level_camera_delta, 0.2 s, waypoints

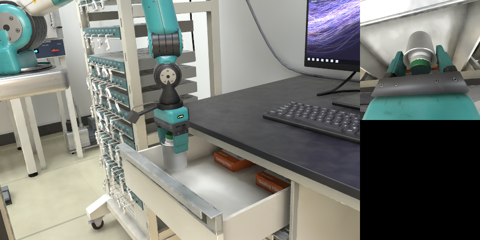R -43 325 805, 0 100 0, -53 0 85, 67. Camera 1093, -2 31 95, 100 8 0

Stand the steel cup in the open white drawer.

R500548500500500500484
